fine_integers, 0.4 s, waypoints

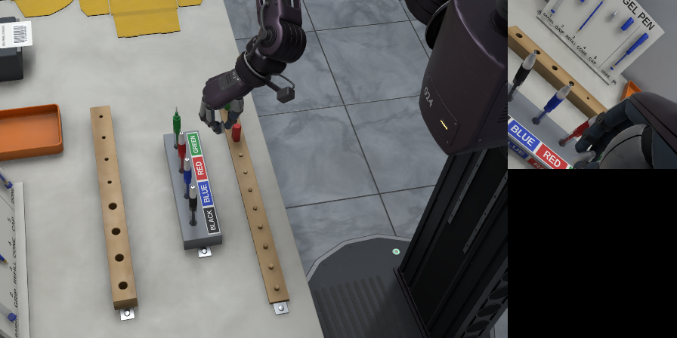R 442 -148 158, 0 0 -100, 100 -5 0, 5, tips 13 29 104, 21 47 105, 6 47 105, -8 35 51, -18 34 46. Base. Camera 670 664 1146, -21 -57 -80, -96 27 6
44200,-14834,15833,-22771,-21628,10,546,1274,2894,10417,2054,4676,10540,574,4723,10477,-801,3480,5134,-1816,3381,4649,0,0,0

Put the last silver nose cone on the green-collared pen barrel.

49849,-20652,18122,-22790,-21643,31,0,1362,3349,10290,1990,4430,10458,561,4551,10398,-803,3489,5124,-1799,3384,4643,0,1,2
